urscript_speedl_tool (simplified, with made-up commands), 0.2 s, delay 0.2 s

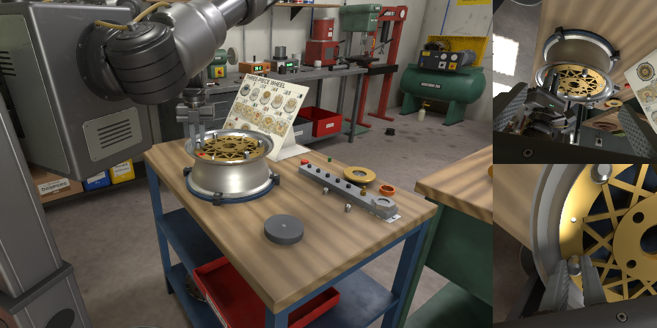R -156 339 874, 0 100 0, 100 0 0, 15. L -269 171 1072, 44 77 -46, 72 0 69, 110. Base. Camera 477, 0 43 90, 100 1 0

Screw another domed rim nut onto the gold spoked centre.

right: speedl(in_tool([-0.001, 0.000, 0.002, 0.00, 0.00, 2.09]), a=5)
right: rq_move(255)
left: speedl(in_tool([0.000, 0.000, 0.000, 0.00, 0.00, 0.00]), a=5)
left: rq_move(0)
set_base([0.000, 0.000, 0.00])
